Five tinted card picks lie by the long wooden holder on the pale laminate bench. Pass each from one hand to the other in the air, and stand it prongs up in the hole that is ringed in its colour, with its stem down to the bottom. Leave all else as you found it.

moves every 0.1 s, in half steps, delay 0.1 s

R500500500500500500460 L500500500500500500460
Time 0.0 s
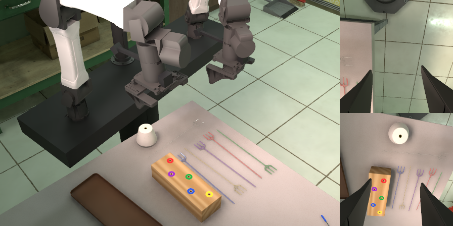C542 R480668449501600501563499578075 L531694508499600499565501576075

R507498496499496490460 L499506480496498495460
R519494489501492476460 L497514450487496487460
R532490479500488463473 L489520418480494483475
R541484468500486453500 L476524387474496478500
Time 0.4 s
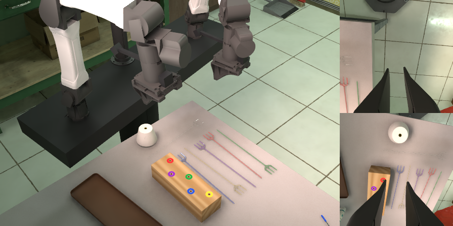C542 R481668448503600501562497578023 L531694507500600498565501576015

R543480458498486447500 L461526363472498476500
R548476452499486446500 L451524348469500476500
R551478449498484444500 L449524345469500476500
R553478445499484446500 L448526348469500476500
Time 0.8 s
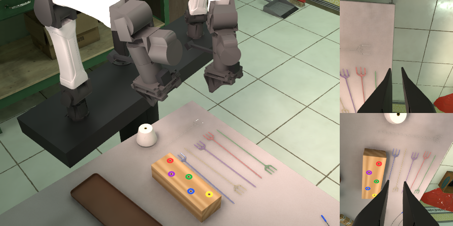C542 R485666443522597501559486580022 L525697492509599487567504575015

R555486444500484448500 L449528352472498476500
R558500444503484451500 L449532355472498476500
R559504446504484452500 L450536359475498476500
R560502447504484452500 L451540364477500475500
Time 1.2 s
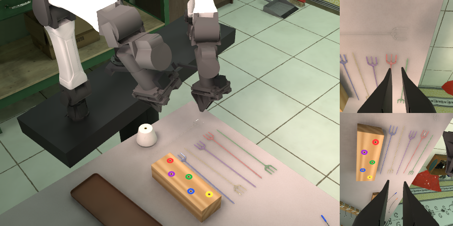C542 R491664434542591502552475582022 L517699472517595474569507572015

R562498446503484451500 L452540365475500476500
R560492444502484449500 L455538363468500477500
R556488443502486449500 L461546391472502479500
R552486444500486450500 L473560434482504481500
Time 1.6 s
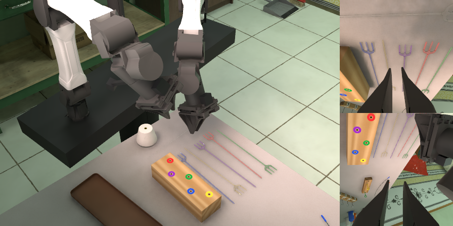C542 R497663426559581503543465583022 L510703452524589462572510569015

R546492449501488455500 L483546464489504483500
R537500456501490460500 L493510480488504486500
R528504468501490467500 L498490486488502489500
R520508481502492475500
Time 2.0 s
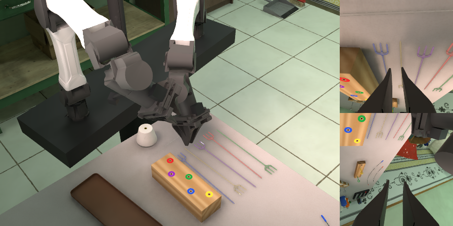C542 R502661419573568504534459584022 L507707446528585455573511567015

hold
hold
hold
L495470491492504496500
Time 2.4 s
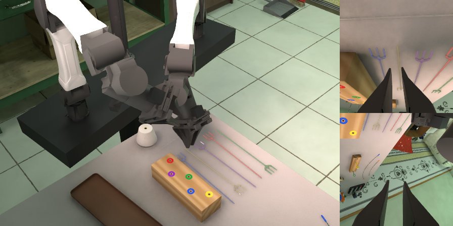C542 R503660417578563505530456585022 L507709447530584456573510568015

hold
hold
L500492497497504500500
L507526499503504500500
L513546500505506503500
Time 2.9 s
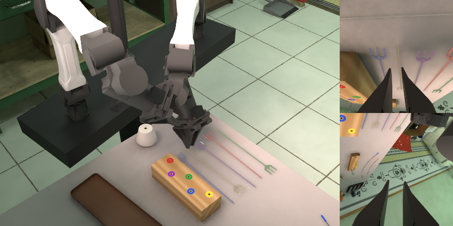C542 R504660417578562506529456585022 L507709446530584455573510567015

L516556500
L513566503
L515576508510504502500
L516578513
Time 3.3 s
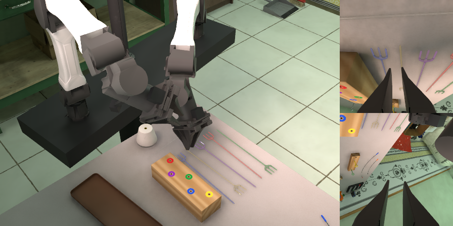C542 R504660417578562506529456585022 L508711446529584454574511566015

L510574512
L509564514508504501500
L506556510
hold
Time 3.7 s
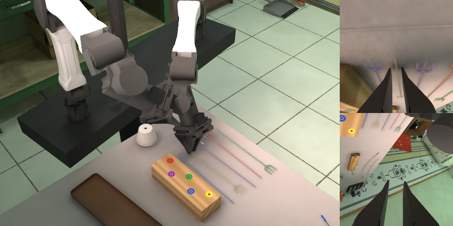C542 R504660417578562506529456585022 L509716446528585456574510566016

hold
L506548508506502501484
hold
L503548503
hold
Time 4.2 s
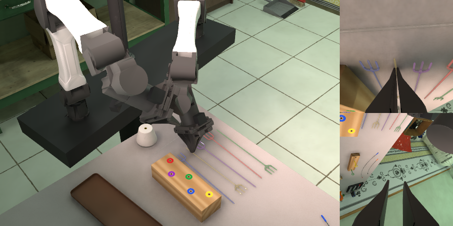C542 R504660417578562506529456585022 L510716447529585456575509566001

hold
hold
hold
L503540513
R509518498503500500500 L501500510505502503500
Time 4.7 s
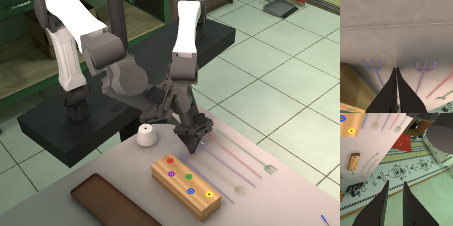C542 R504660417578562506529456585022 L510716446529584455575510566001

R516522494501504502500 L503452503498502501500
R524526498500504500500 L509406482487502497500
R530532498 L512368461472504492500
R533534501501506502500 L506350448459508485500
R535534502500506500500 L500344440445514481500
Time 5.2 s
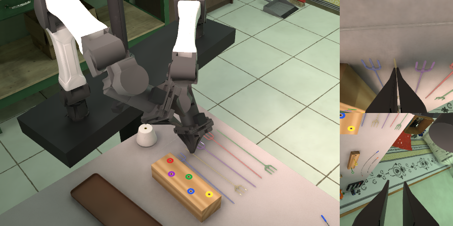C542 R506661417579561505528456585022 L510715446529584455575509566001

R536534499 L499354443437516477500
R537534498500506500500 L502384456437516475500
R537532498500506500500 L502410462438516473500
R538532499499504498500 L502424462438516473500
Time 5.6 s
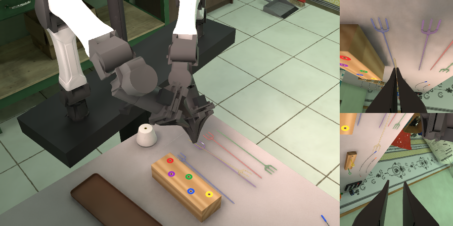C542 R510663418580560504528457586022 L511699442531572438579517559001

R537532500 L505422462437516472500
R535532502500504500500 L506408461434514471500
R537532500500506500500 L506392461430514472500
R535534502500506500500 L504384461429514474500
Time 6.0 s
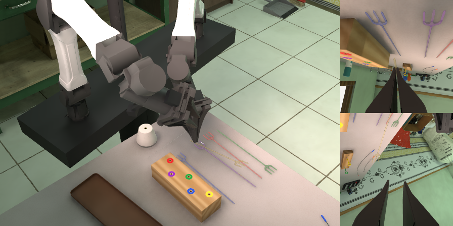C542 R514664419581559504527457586022 L512699441533556424585518550001

R535534502500506500500 L509408467434516474500
R534534503 L514444473444516477500
R530534501500504500500 L517468480454516479500
R524534504 L517480489461514481500
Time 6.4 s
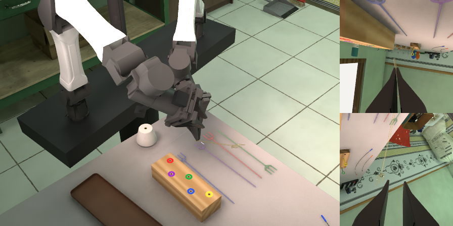C542 R519666420582558503527458586022 L513693438533534412589519540001

R517532502 L512490490
L515502496480508488500
R508526501
hold
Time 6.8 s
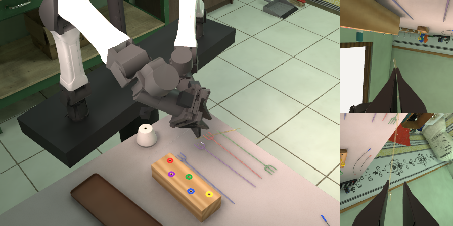C542 R521667420582557502527458587022 L514689437530518406592519533001

hold
hold
R516516492501504502500
R530510486499506498500
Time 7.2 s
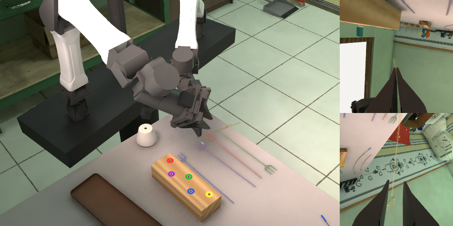C542 R522667420583556502527458587022 L515688437529514405593519532001

R543520483
R552528485
R558528485499504498500
R558526485
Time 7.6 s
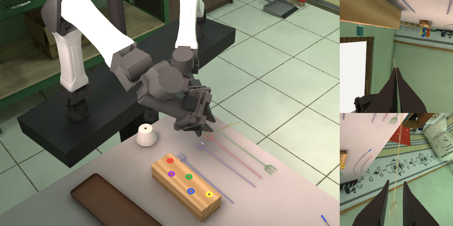C542 R524670420582557502528457586022 L515688437529514405593519531001

R551516486497502497500
R541508487
R531500487
hold
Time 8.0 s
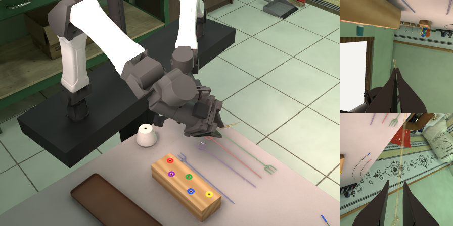C542 R530674420582557503527457586022 L515688437529514405593519531001

hold
hold
R518498490499502498478
R516500492
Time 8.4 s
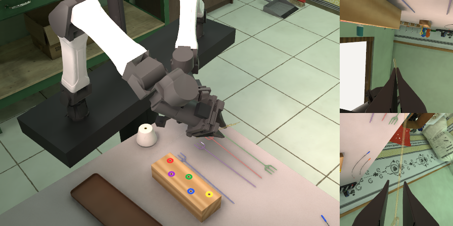C542 R531674419582557502527457586022 L515688437529514405593519531001

hold
hold
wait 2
L507532505505502496514
hold
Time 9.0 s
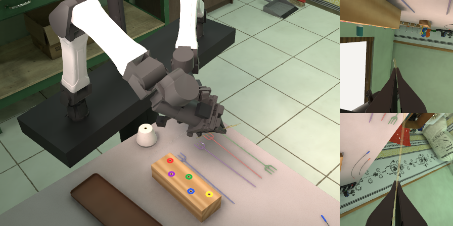C542 R531674419582557502527457586002 L515688437529514405593519531001

hold
hold
R514498486495502497500 L502516509503500497500
R514494476494498492500 L493484514497500497500
R512486464485500489500 L495476525503504497500
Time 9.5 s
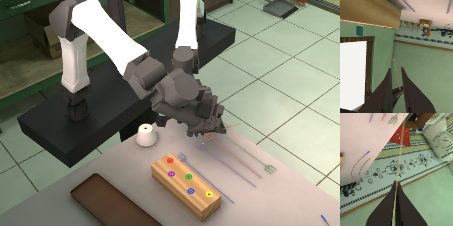C542 R531674419582557502527457586002 L515688437529513405593519531015

R506476448477504485500 L504486539516510497500
R500468440466506481500 L522474539522512498500
R492462431457510476500 L536444525522516498500
R486456433450512474500 L557434509522516498500
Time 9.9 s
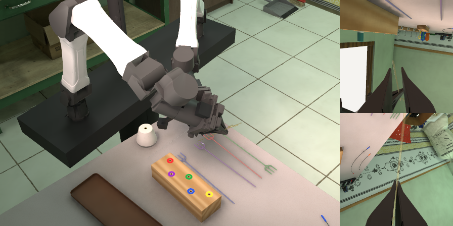C542 R532672416584554499526460588002 L515690440527518406594517531015

R480446439447512471500 L575444502526516497500
R483428439442512468500 L580472499533516499500
R486412433438512463500 L575510500541518499500
R486410431435512460500 L568530506547520500500
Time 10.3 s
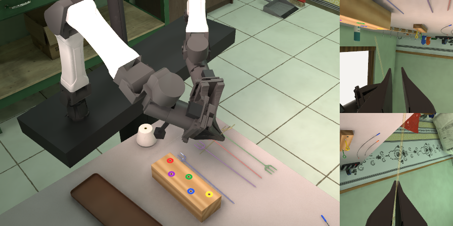C542 R529671410588546487527473592002 L524683440524526406595514528015

R485412432435514460500 L565532509547522500500
R483438433439514465500 L565530509545522501500
R483476439446514472500 L567532512547520503500
R483504449454514479500 L570536512547520503500
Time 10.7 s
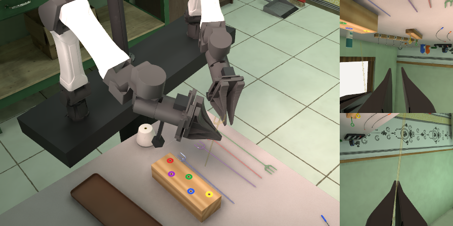C542 R527664403593528475529490595002 L535680439519539410596511524015

R484522462462512482500 L571536513547518503500
R489532478471508488500 L567528509541516502500
R499536493481504493500 L561520501535516502500
R504532502486502496500 L548516499
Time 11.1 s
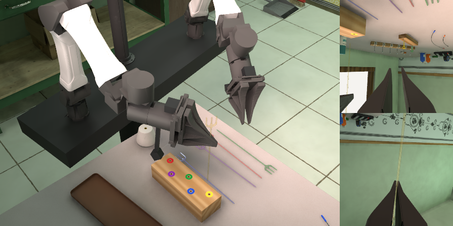C542 R525666399593516467533503594002 L547679437514550415597508521015

L531520500
R506510501 L518526506
hold
hold
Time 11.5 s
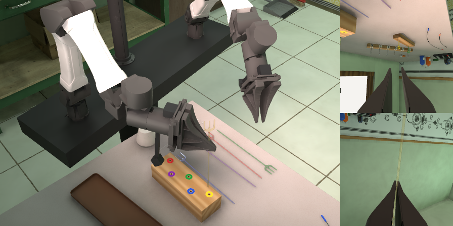C542 R525668399593512467533506594002 L553675435512555417598506518015

hold
L504528505508504501500
R500526500 L505524503
R503532497497500505500
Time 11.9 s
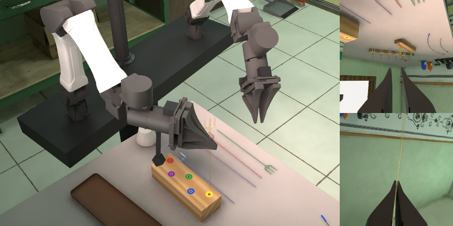C542 R526667399594511466533507594002 L553677436510559420598507517015

R505538496
R505542496496500508500
R505538496498500507500
R503528497
